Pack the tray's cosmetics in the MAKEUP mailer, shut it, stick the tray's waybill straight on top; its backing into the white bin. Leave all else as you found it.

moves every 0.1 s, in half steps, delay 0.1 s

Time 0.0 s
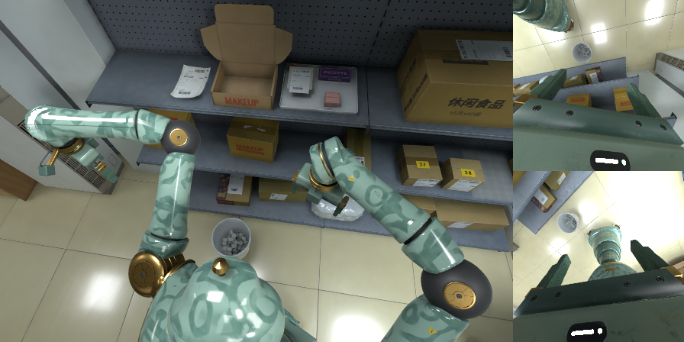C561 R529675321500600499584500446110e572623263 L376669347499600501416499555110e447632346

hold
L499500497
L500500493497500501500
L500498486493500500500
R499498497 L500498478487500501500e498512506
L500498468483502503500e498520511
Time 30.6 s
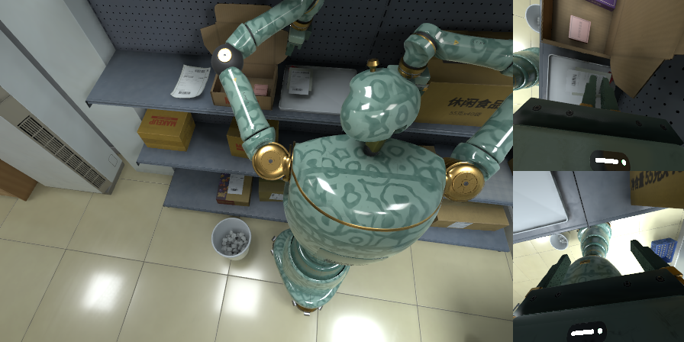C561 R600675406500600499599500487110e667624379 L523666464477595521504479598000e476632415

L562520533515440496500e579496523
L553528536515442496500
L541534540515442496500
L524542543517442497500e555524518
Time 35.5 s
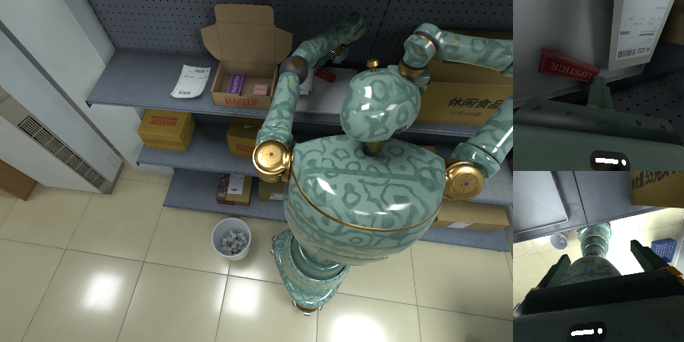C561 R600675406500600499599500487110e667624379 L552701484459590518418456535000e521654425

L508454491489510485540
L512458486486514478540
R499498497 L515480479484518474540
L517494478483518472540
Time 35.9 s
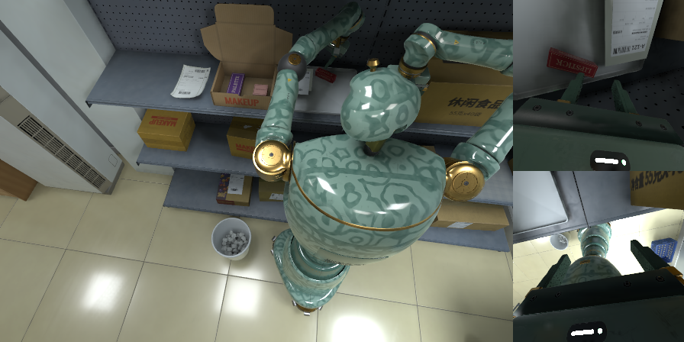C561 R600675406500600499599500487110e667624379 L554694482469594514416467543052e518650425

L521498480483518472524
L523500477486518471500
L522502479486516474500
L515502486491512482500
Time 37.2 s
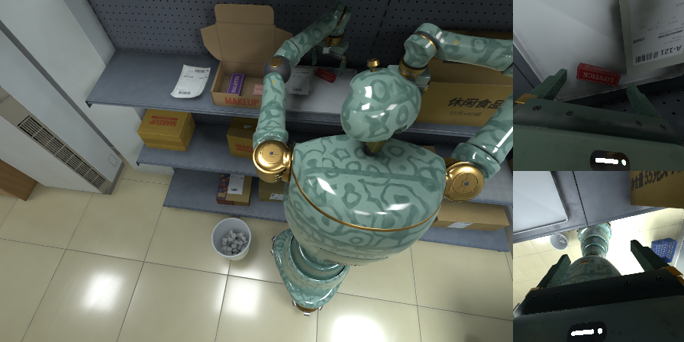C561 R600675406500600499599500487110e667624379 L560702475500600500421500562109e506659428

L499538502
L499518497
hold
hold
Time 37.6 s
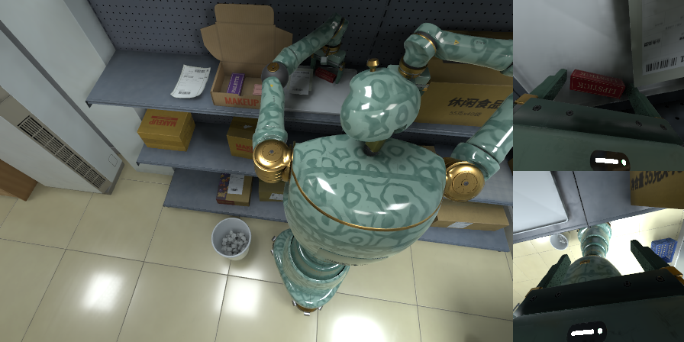C561 R600675406500600499599500487110e667624379 L560707475500600500421500562109e506662428

L500498500500500500473
hold
hold
hold
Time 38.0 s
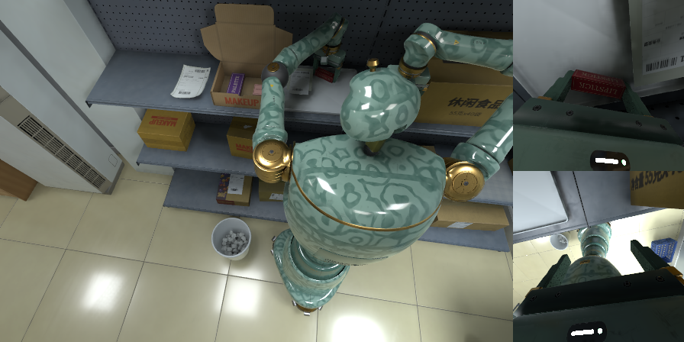C561 R600675406500600499599500487110e667624379 L560707475500600500421500562084e506662428

hold
L500498500500500500497
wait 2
L498458496
L491420492501504498500
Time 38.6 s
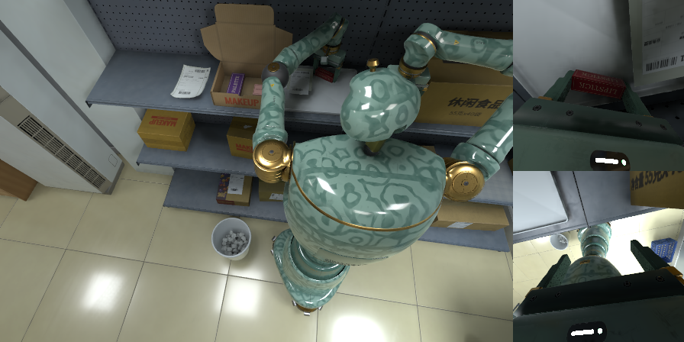C561 R600675406500600499599500487110e667625379 L560706476500600500421500562084e506660428

L473414472501520498500
L449428453500536500500
L432444447500544500500
L423456443500550500500
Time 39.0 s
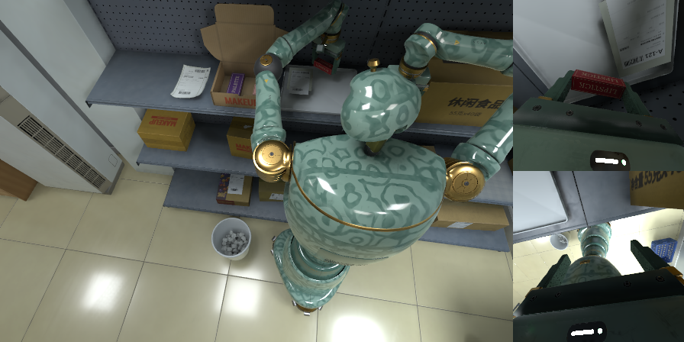C561 R600675406500600499599500487110e667625379 L554691470500600501431499572084e498652427

L417466444499552502500
L411474449499550502500
L407484458499546502500
L402490467499546502500
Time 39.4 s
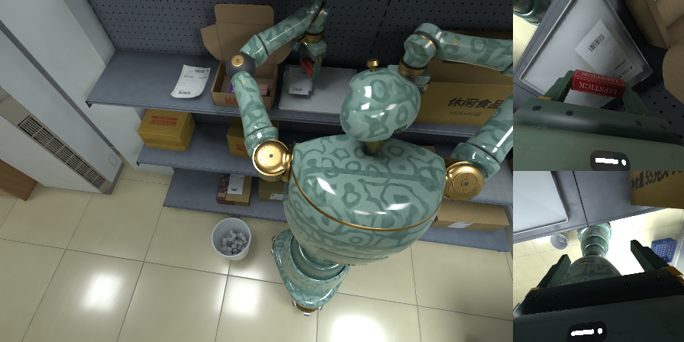C561 R600675406500600499599500487110e667625379 L534682458500600501466499594084e471646420

L397496478497542501500
L397500488497536501500
L395504498500532500500
L396506507502526501500
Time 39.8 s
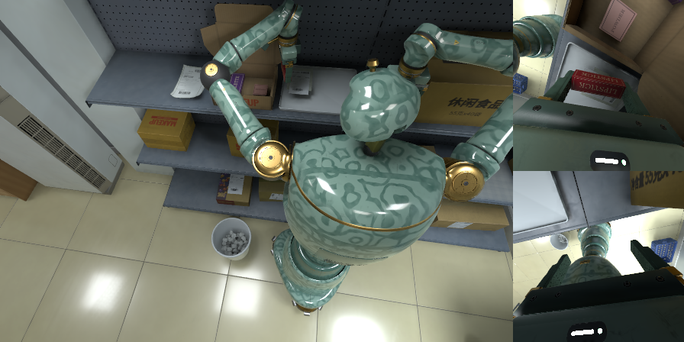C561 R600675406500600499599500487110e667625379 L514682454501600500493500600084e458646412

L398508515501522503500
L400510522499518502500
L405510525499514502500
L416508527502510501500
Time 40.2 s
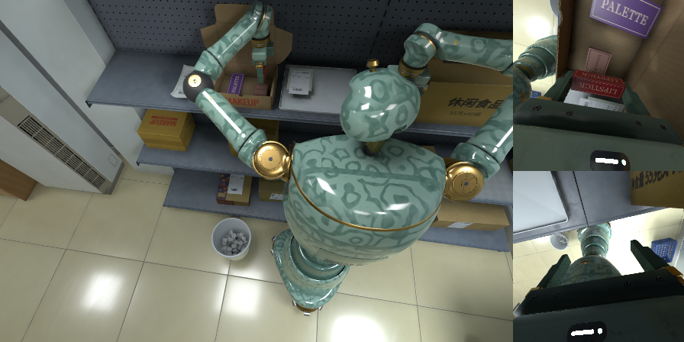C561 R600675406500600499599500487110e667625379 L492683457501600500511500599084e447647403

L443506519502506501500
L474502506
L494498501
hold
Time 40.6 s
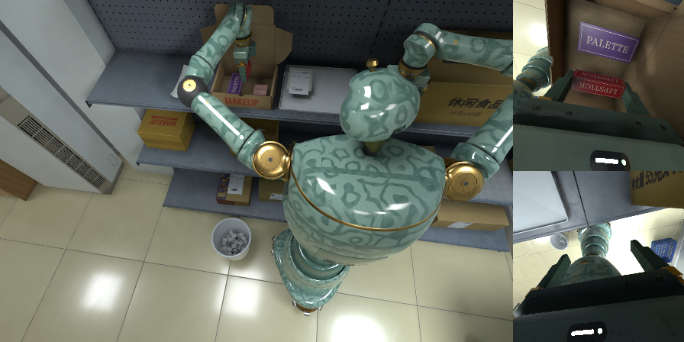C561 R600675406500600499599500487110e667624379 L479685461501600500516500599084e444648400

hold
L500500500
hold
hold
L501532498
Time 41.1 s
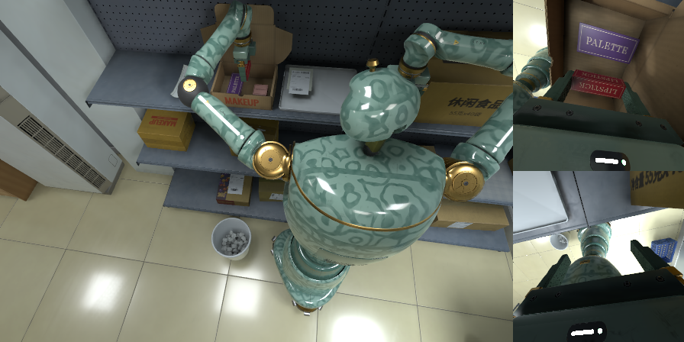C561 R600675406500600499599500487110e667624379 L479685462500600500516500599084e444648400

L501568498
L500578500
L498572499
L500556500
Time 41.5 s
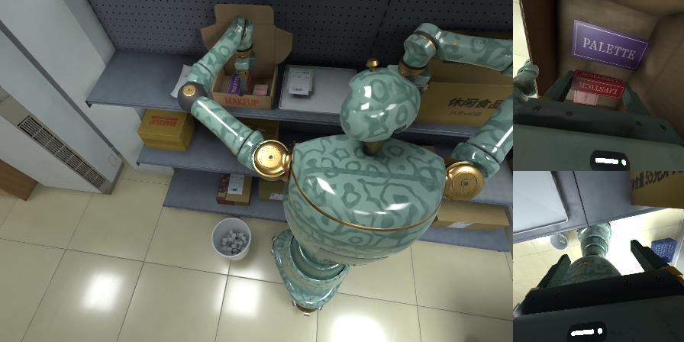C561 R600675406500600499599500487110e667624379 L479699462500600500516500599084e442654400

L501536498
L501522498
L498516499500500500514
L498508499
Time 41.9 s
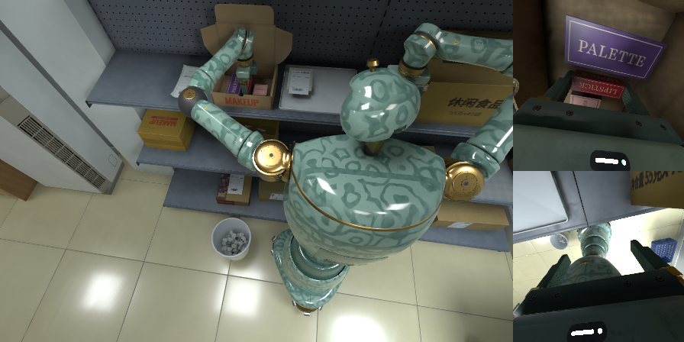C561 R600675406500600499599500487110e667624379 L479707462500600500516500599085e441659400

L501502498
hold
hold
hold
R493488522504524512500 L500456500
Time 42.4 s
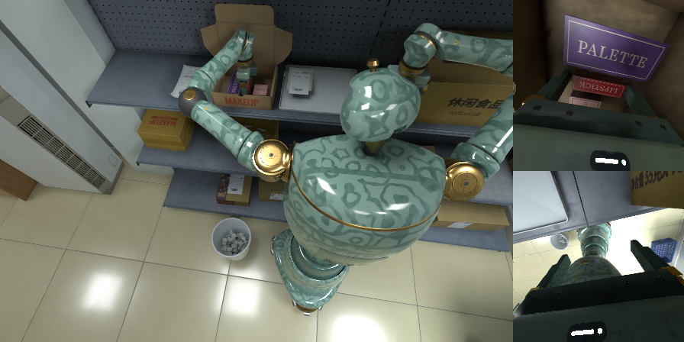C561 R600675406500600499599500487110e667624379 L479707462500600500516500599098e441659400

R487476544507546524489 L500414500
R487474551507554529500 L504400498502502497500
R487472554506554531486 L505406496506506495489
R487472554503554531500 L505434493513512487500
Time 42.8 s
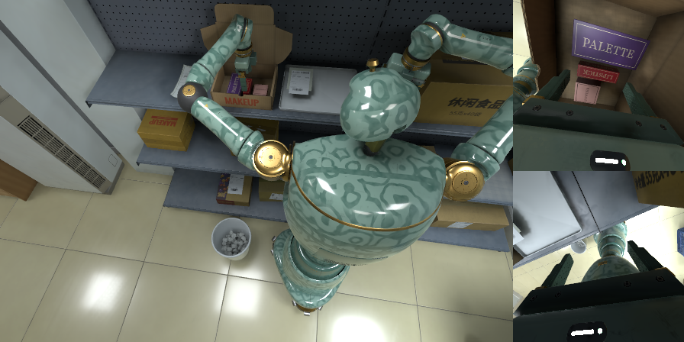C561 R598671414486599505591515460099e669627379 L480693462501600501516499599098e442653400

R486472553500552532484 L507464493519516479478
R486470556499552533500e509514501 L510476490523518477500
R488470557496552534484 L512480489526518476486
R490470556492550536500 L515480486526518476500
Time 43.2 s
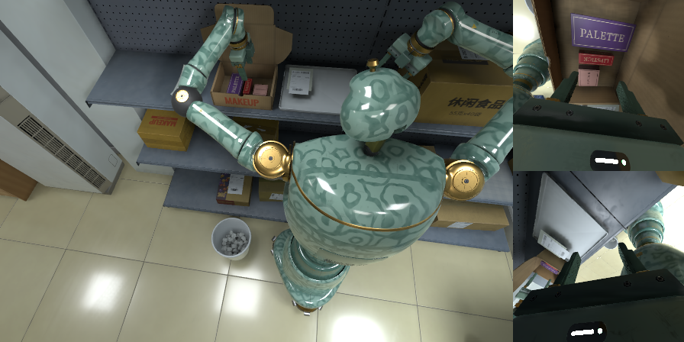C561 R595664429465592516556535425055e672632380 L482682460518597516527480594058e436655392

R491470559491546538487 L515482486526518476500
R490468564490546539500 L514482483527518478500
R490468564487544540500 L514484483528516480500
R489466565483542542500 L514484483527514482500
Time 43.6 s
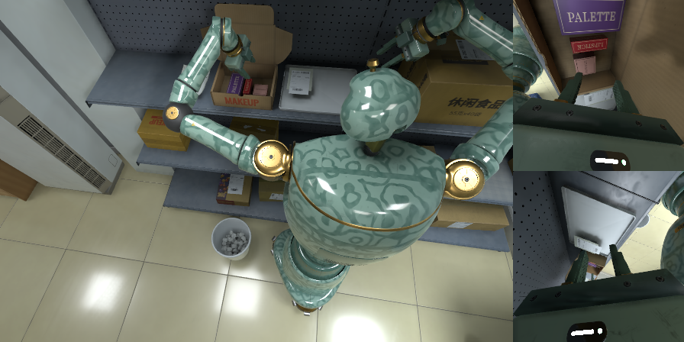C561 R593659441449583524520539410040e673636383 L485678457535589529534459585057e431659384

R490464568481542542500 L512484482526514484500
R490462571479540541500 L509490487518508488500
R491460574478536543500 L505496493506504495500
R491462574478532543500 L501498498501502498500
